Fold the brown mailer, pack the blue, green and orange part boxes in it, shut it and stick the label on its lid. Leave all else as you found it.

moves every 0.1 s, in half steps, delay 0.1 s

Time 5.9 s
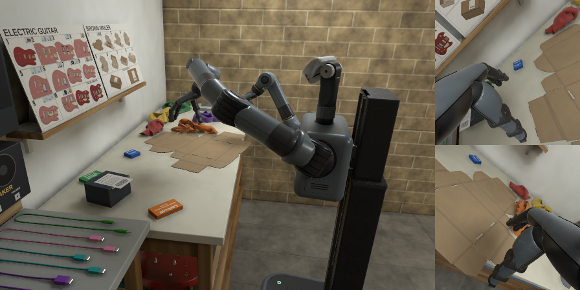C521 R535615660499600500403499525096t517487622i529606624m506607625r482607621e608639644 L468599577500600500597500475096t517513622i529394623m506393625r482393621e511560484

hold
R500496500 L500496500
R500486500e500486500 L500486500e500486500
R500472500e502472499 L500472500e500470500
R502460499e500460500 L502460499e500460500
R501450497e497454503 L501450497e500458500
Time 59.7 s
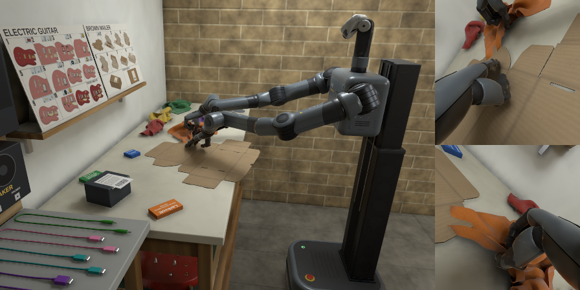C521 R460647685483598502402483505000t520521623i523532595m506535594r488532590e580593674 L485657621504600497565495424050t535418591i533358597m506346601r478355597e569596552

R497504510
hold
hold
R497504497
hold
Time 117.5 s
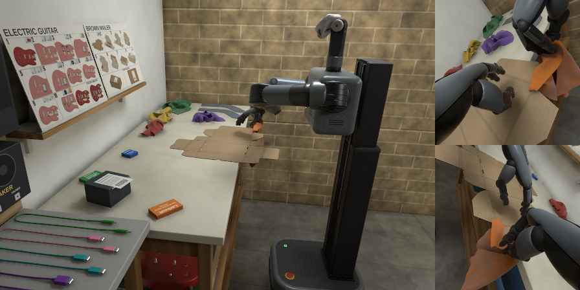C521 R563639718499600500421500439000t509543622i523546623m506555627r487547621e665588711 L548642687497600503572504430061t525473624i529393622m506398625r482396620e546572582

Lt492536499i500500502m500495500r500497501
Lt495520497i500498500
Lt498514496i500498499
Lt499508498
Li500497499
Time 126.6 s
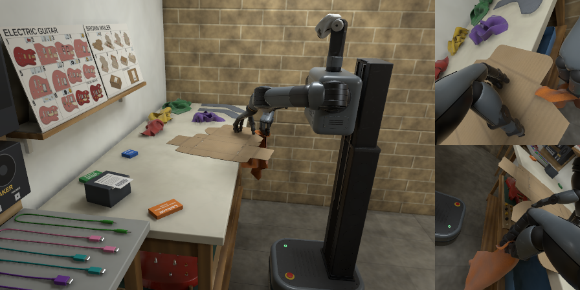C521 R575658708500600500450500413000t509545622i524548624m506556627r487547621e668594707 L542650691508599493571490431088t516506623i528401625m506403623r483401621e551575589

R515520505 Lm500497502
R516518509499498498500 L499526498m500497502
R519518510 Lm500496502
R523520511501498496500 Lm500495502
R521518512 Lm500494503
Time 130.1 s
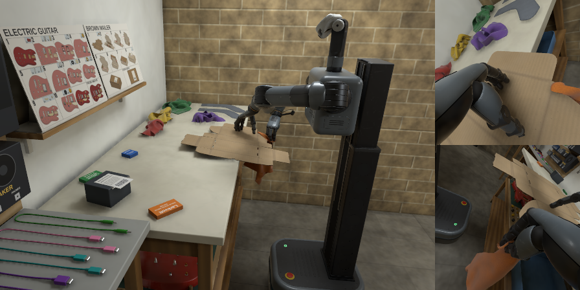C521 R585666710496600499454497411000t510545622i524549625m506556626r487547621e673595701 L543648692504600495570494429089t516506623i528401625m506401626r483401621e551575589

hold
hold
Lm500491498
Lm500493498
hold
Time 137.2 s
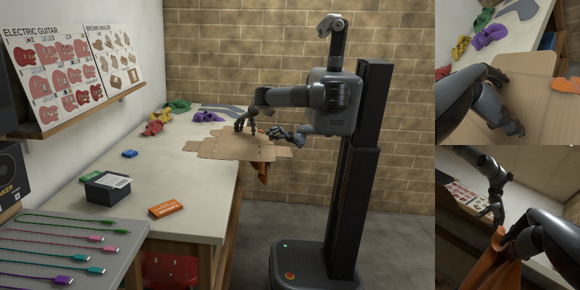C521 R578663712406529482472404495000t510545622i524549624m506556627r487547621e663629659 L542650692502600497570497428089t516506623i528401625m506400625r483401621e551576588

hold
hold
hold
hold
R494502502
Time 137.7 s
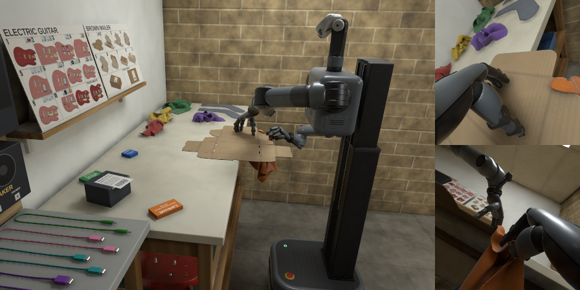C521 R578663712406528482472404495000t510545622i524549624m506556627r487547621e663629659 L542650692502600497570496428089t516506623i528401625m506400624r483401621e551576588

R492502503
Lm500506503
hold
hold
hold
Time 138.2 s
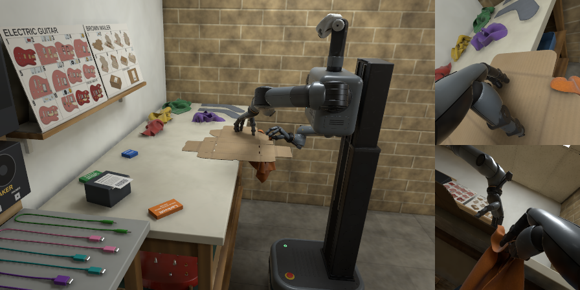C521 R578663712406528482472404495000t510545622i524549624m506556627r487547621e663629659 L542650692502600497570496428089t516506623i528401625m506400624r483401621e551576588

hold
hold
hold
hold
hold
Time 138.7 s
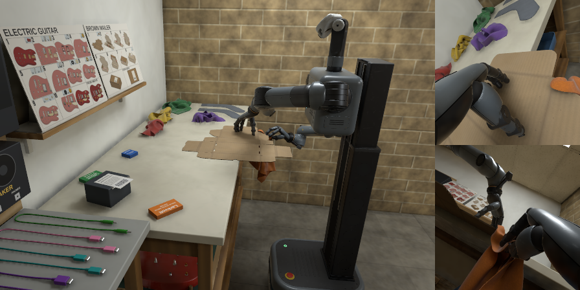C521 R578663712406528482472404495000t510545622i524549624m506556627r487547621e663629659 L542650692502600497570497428089t516506623i528401625m506400624r483401621e551576588

hold
Lm500507502
hold
hold
hold
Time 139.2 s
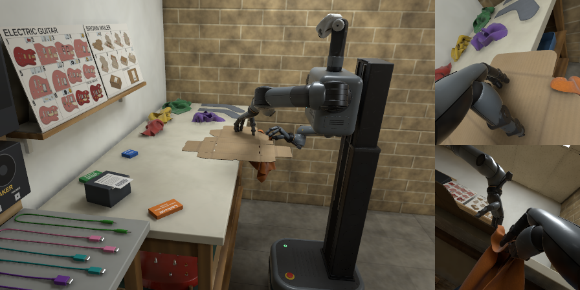C521 R578663712406528482472404495000t510545622i524549624m506556627r487547621e663629659 L542650692502600497570497428089t516506623i528401625m506400624r483401621e551576588

hold
Lm500507503
hold
hold
hold
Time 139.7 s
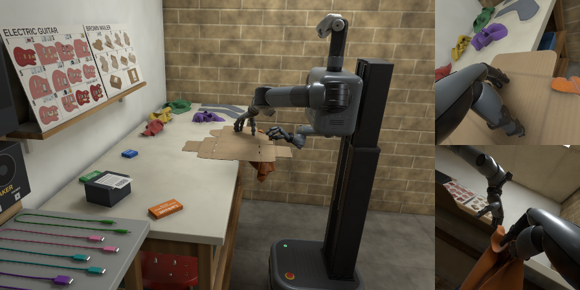C521 R578663712406528482472404495000t510545622i524549624m506556627r487547621e663629659 L542650692502600497570497428089t516506623i528401625m506400625r483401621e551576588

hold
hold
hold
R497502503 Lm500507502
R493502509499508504500
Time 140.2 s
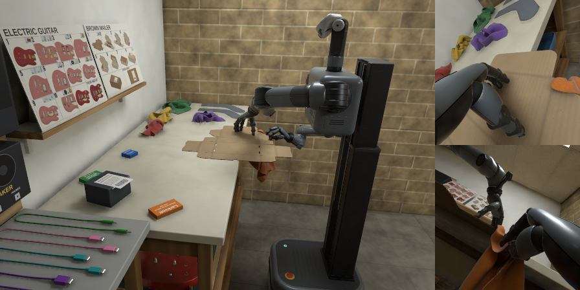C521 R578663713406528482472404495000t510545622i524549624m506556627r487547621e663629659 L542650692502600497570497428089t516506623i528401625m506400625r483401621e551576588

R487504517499514509500
R484504521500518511500e482510496
R485502522500518511500
R487504522500518511500
R484504521500520511500
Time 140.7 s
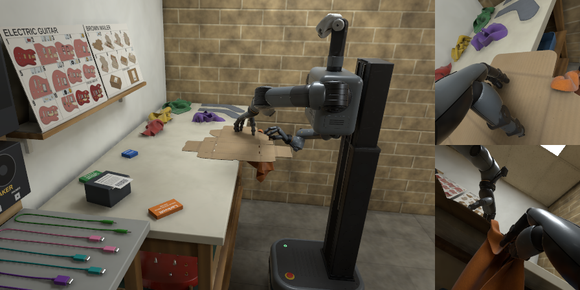C521 R575663718402518497482402499000t510545622i524549624m506556627r487547621e658632658 L542650692502600497570497428089t516506623i528401625m506401625r483401621e551576588

R484504521500520511500
R486502520500516511500 Lm500506501
R491502512499510504500
R496502506
hold
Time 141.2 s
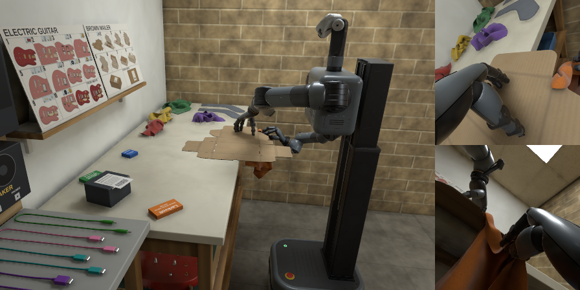C521 R573663722401512509488401501000t510545622i524549624m506556627r487547621e653634656 L542650692502600497570496428089t516506623i528401625m506401624r483401621e551576588

hold
Lm500507503
hold
hold
hold
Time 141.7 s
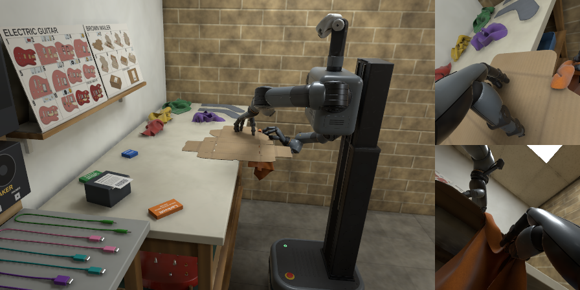C521 R573663722401512509488401501000t510545622i524549624m506556627r487547621e653634656 L542650692502600497570496428089t516506623i528401625m506400624r483401621e551576588

hold
hold
hold
hold
hold
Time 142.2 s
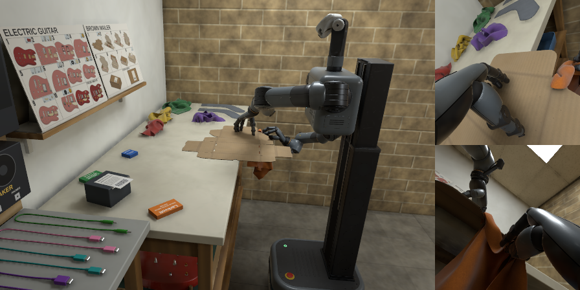C521 R573663722401512509488401501000t510545622i524549624m506556627r487547621e653634656 L542650692502600497570497428089t516506623i528401625m506400624r483401621e551576588

hold
hold
hold
hold
hold
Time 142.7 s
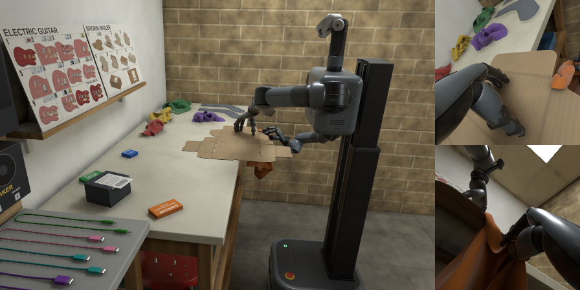C521 R573663722401512509488401501000t510545622i524549624m506556627r487547621e653634656 L542650692502600497570497428089t516506623i528401625m506400624r483401621e551576588

Lm500508503
hold
R496502501
hold
hold
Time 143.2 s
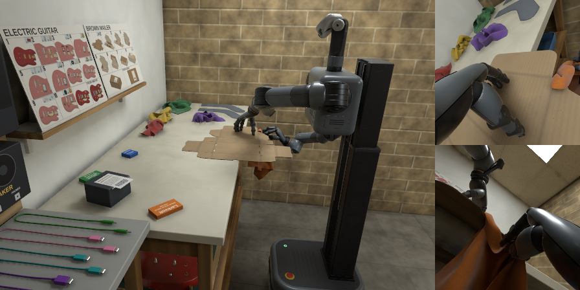C521 R572663722401512509488401501000t510545622i524549624m506556627r487547621e653634656 L542650692502600497570497428089t516506623i528401625m506401625r483401621e551576588

hold
Lm500507502
hold
hold
hold
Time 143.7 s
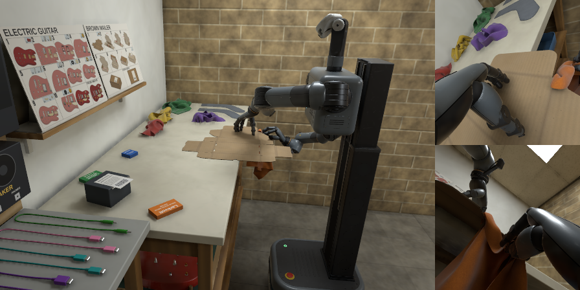C521 R572663722401512509488401501000t510545622i524549624m506556627r487547621e653634656 L542650692502600497570497428089t516506623i528401625m506401625r483401621e551576588

hold
hold
hold
hold
Lm500507501
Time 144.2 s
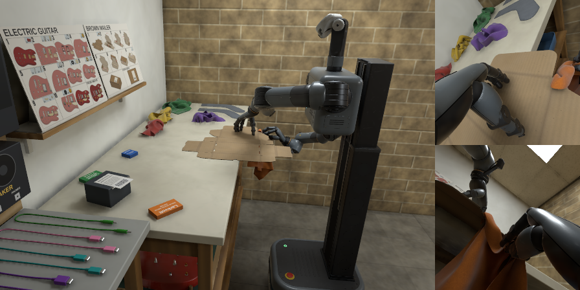C521 R572663722401512509488401501000t510545622i524549624m506556627r487547621e653634656 L542650692502600497570497428089t516506623i528401625m506401625r483401621e551576588

hold
hold
Lm500507502
hold
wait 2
Lm500507503
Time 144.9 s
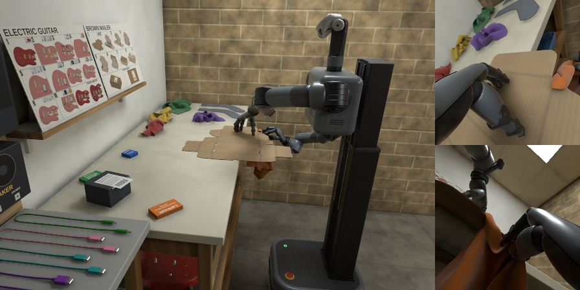C521 R572663722401512509488401501000t510545622i524549624m506556627r487547621e653634656 L542650692502600497569496428089t516506623i528401625m506401624r483401621e551576588

hold
hold
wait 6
R497494510499498503500
R495488517499498504500 L497528491
R492486520501496504500
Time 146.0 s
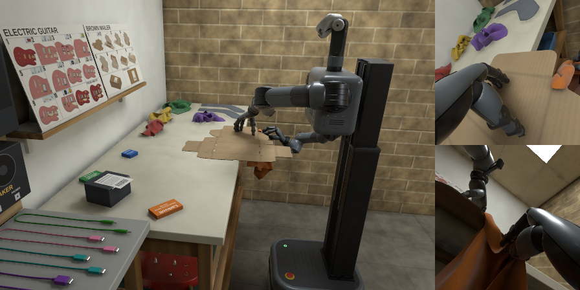C521 R572662723401511508489401501000t510545622i524549624m506556627r487547621e653634657 L542650692502600497570497428089t516506623i528401625m506400625r483401621e551576588

R492486520501496502500 L499530490
R493486522499498503500 L499532490
R493486522499498504500
R492486520499496504500 L497534491
R492486520 L496534489
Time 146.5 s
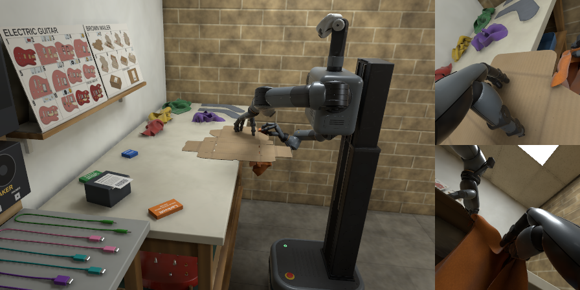C521 R571657728400507505493400500000t510545622i524549624m506556627r487547621e651634662 L542650692501600498569498428089t516506623i528401625m506400624r483401621e551577588

R493486522501498502500 L498536488
R494488519501496502500 Lm500508503
R494494513
hold
hold
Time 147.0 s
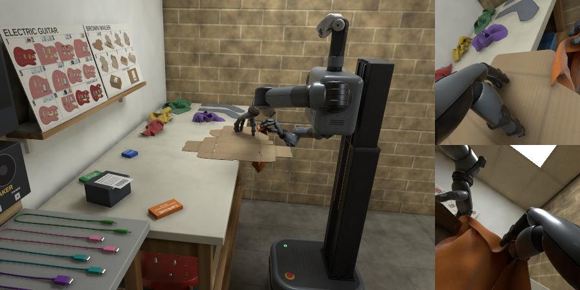C521 R571654732400505501495400500000t509545622i524549624m506556627r487547621e650634666 L542650692501600499569498428089t516506623i528401625m506400624r483401621e551577587

R497504503
hold
Lm500509503
hold
hold
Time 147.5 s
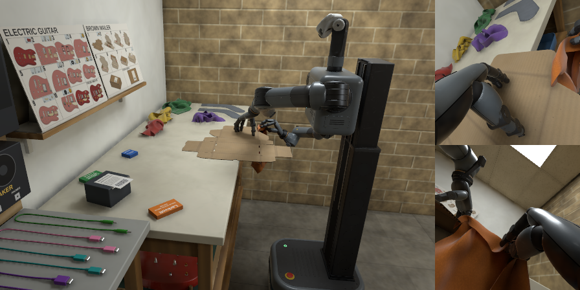C521 R571654732400505502495400500000t509545622i524549624m506556627r487547621e650634666 L542650692501600499569498428089t516506623i528401625m506400624r483401621e551577587

hold
hold
hold
hold
Lm500510503
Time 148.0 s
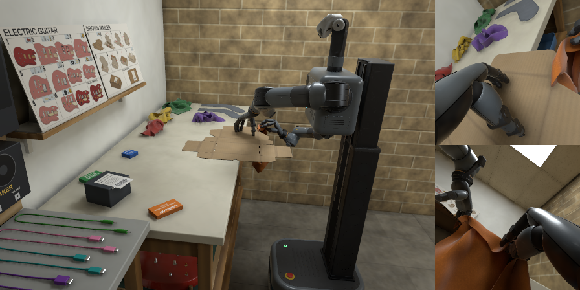C521 R571654732400505502495400500000t509545622i524549624m506556627r487547621e650634666 L542650692501600499569498428089t516506623i528401625m506400624r483401621e551577587

hold
R496500501
R503486486500500494500e530492483
R511472471500498487500 Lm500510504
R514466461498498484500 L498536488
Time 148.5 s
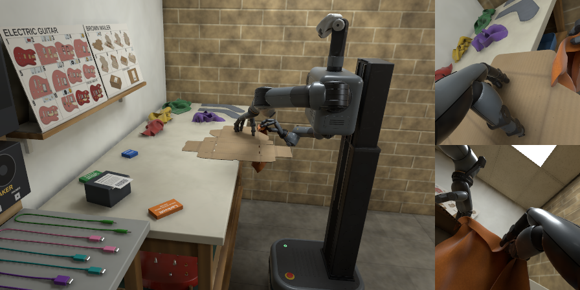C521 R572651729400508501492400500000t509545622i524548624m506556627r487547621e656632662 L542650692501600499569498428089t516506623i528401625m506401624r483401621e551577587

R513464459498498484500
R514464461501498485500
R513468459501498485500
R510474456499498485500e550464467
R506478451500498487500e552458473
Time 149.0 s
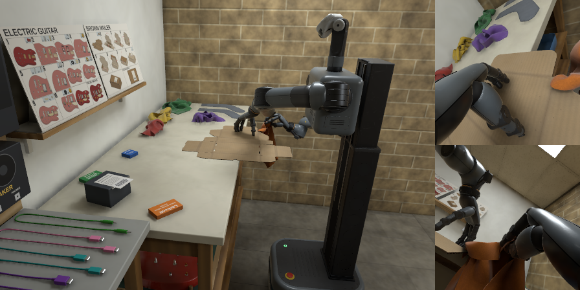C521 R577642717403523500477403500000t509545622i524548624m506556627r487547621e671624649 L542650692500600499569499428089t516506623i528401625m506401625r483401621e551577587

R505486449500498489500e550454480
R503492448499498492500e544454480
R500496447499500492500e536458476
R498498446499500492500e535458479 Lm500510502
R496504446e529462487
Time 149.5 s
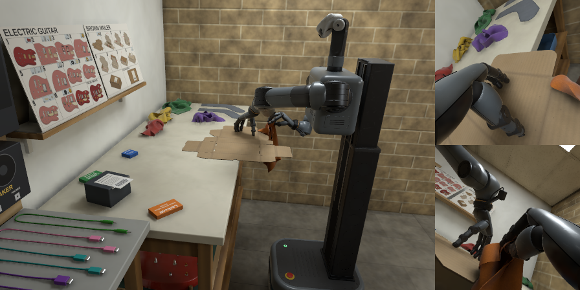C521 R579639702405533499467405500000t509545622i524549624m506556627r487547621e682611643 L542650692500600499569499428089t516506623i528401625m506400625r483401621e551577587

R494510447501498496500e524468489
R490516448e516476490
R487518447e509482490 Lm500509503
R486520448e508486493
R488520453e504492488
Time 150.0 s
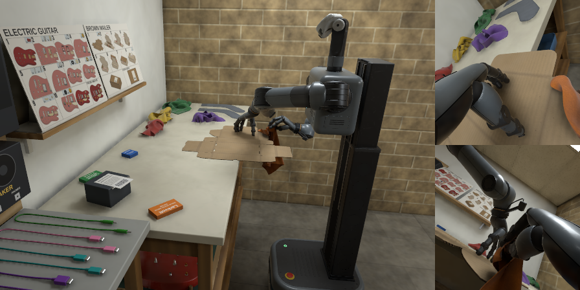C521 R577642686406535499465406499000t509545622i524549624m506556627r487547621e686605639 L542650692501600499569499428089t516506623i528401625m506401624r483401621e551577587

R491514474e501496491
R493506492
hold
hold
hold
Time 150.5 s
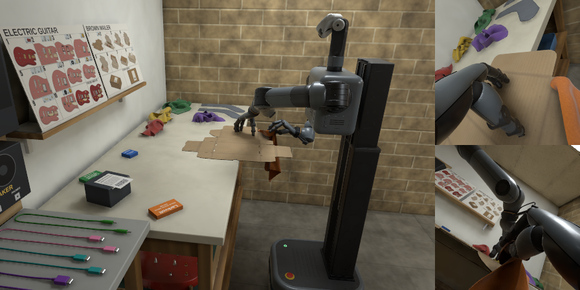C521 R576644681406535499465406499000t509545622i524549624m506556627r487547621e686605638 L542650692501600499569499428089t516506623i528401625m506401624r483401621e551577587

hold
hold
R495502504
hold
hold
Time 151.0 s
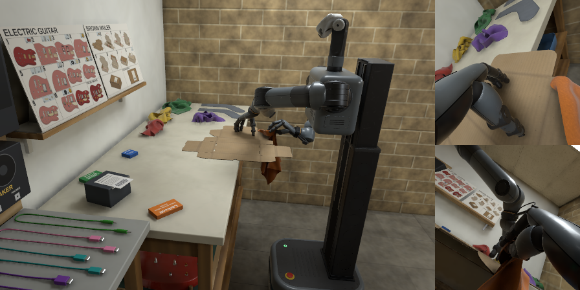C521 R576644681406535499465406499000t509545622i524548624m506556627r487547621e686605638 L542650692501600499569499428089t516506623i528401625m506401624r483401621e551577587

hold
hold
hold
Lm500509504
hold
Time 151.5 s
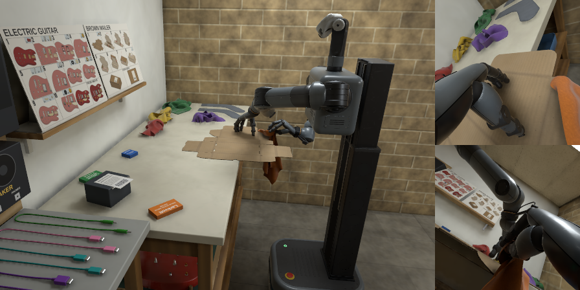C521 R576644681406535499465406499000t509545622i524549624m506556627r487547621e686605638 L542650692501600499569499428089t516506623i528401625m506401624r483401621e551577587

hold
hold
hold
hold
Lm500509503
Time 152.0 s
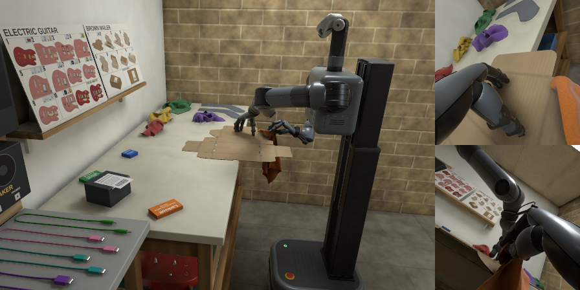C521 R576644681406535499465406499000t509545622i524548624m506556627r487547621e686605638 L542650692500600499569499428089t516506623i528401625m506401625r483401621e551577587

hold
hold
hold
Lm500509502
hold
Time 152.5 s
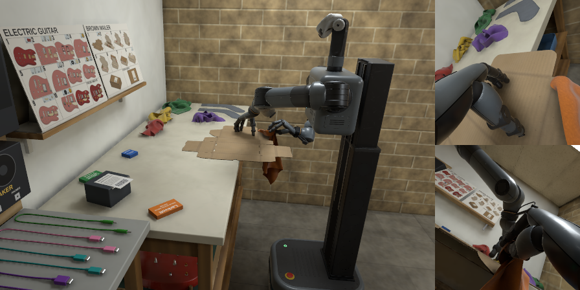C521 R576644681406535499465406499000t509545622i524549624m506556627r487547621e686605638 L542650692500600499569499428089t516506623i528401625m506401625r483401621e551577587

hold
hold
hold
hold
hold
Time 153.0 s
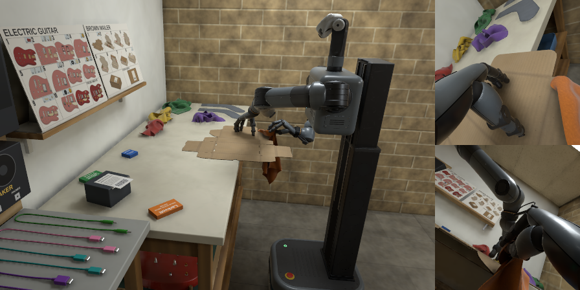C521 R576644681406535499465406499000t509545622i524549624m506556627r487547621e686605638 L542650692501600499569499428089t516506623i528401625m506401624r483401621e551577587

Lm500509503
hold
R497502497500494494500
R496500489500488489500
R494498483501482485500e508490504
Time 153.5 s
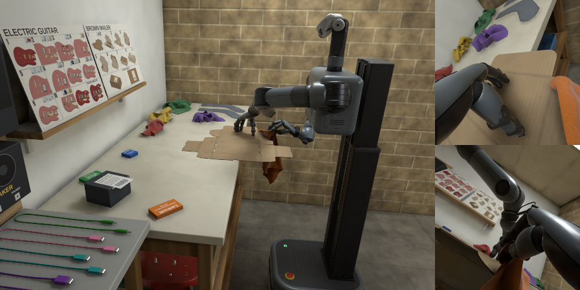C521 R576644680407538496462407498000t509546621i524548624m506556627r487547621e688603641 L542650692501600499569499428089t516506623i528401625m506401624r483401621e551577587

R493498481501482485500t512530484e496500484
R495498480501482485500e495502480
R497496480501482485500e497500486 Lm500507504
R497498486500486489500e498500494 Lm500505504
R498500494e503498503 Lm500502504
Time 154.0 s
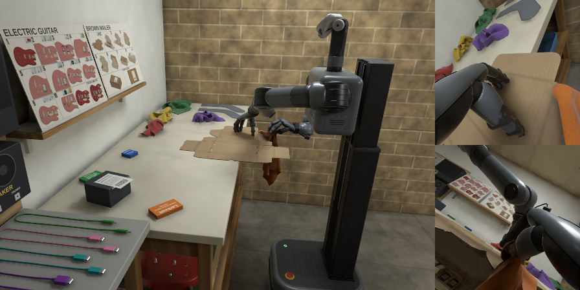C521 R576644675415550483451413490000t509546621i524548624m506556627r487547621e687603637 L542650692501600498570498429086t516506623i528401625m506406624r483401621e551577587

Re504496505 Lm500500503
R497500499499498498500 L504536492m500498503
Lm500497503
Lm500496503
Lm500495503
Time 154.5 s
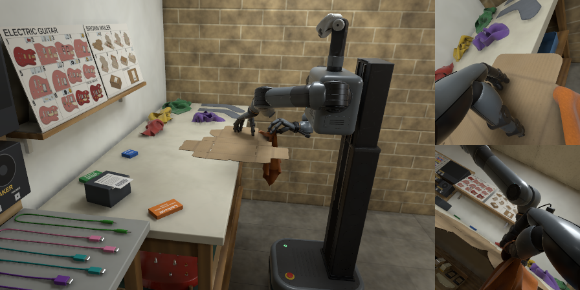C521 R576644674416551482450414489000t509546621i524548624m506556627r487547621e688603638 L542650692501600498570498429086t516506623i528401625m506406624r483401621e551576587

Lm500494503
Lm500493503
Lm500492503
Lm500491503
Lm500490503
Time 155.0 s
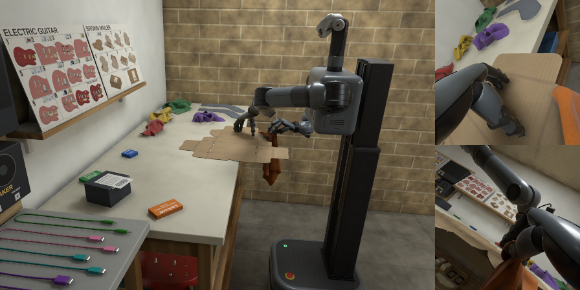C521 R576644674416551482450414489000t509546621i524548624m506556627r487547621e688603638 L542650691501600498570498429086t516506623i528401625m506405624r483401621e551576587

Lm500489502
Lm500489502
Lm500488502
Lm500487502
hold
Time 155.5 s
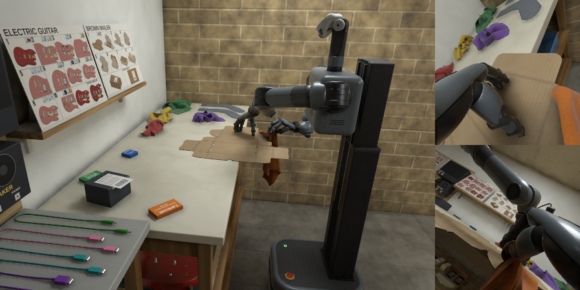C521 R576644674416551482450414489000t509546621i524548624m506556627r487547621e688603638 L542650691501600498571498429087t516506623i528401625m506405625r483401621e551576587

Lm500486501
Lm500485501
hold
Lm500484500
Lm500483500
